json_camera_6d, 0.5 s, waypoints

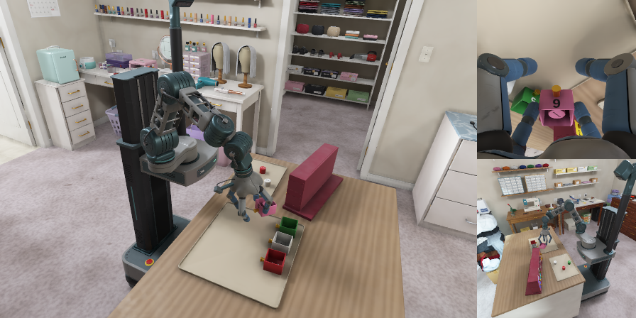R 46 171 1019, 18 80 57, 36 -59 72, 78, tips 0 -48 157, 48 0 157, 0 49 157, -49 0 158. Base. Camera 744, 5 -87 -50
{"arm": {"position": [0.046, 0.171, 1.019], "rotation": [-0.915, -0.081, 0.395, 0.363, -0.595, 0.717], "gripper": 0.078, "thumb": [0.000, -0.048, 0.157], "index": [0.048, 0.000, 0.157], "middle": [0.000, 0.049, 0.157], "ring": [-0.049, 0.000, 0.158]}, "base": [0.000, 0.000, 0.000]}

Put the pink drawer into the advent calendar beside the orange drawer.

{"arm": {"position": [0.076, 0.097, 1.112], "rotation": [-0.683, -0.236, 0.691, 0.703, -0.468, 0.535], "gripper": 0.063, "thumb": [0.000, -0.048, 0.157], "index": [0.048, 0.000, 0.157], "middle": [0.000, 0.036, 0.155], "ring": [-0.036, 0.000, 0.155]}, "base": [0.000, 0.000, 0.000]}
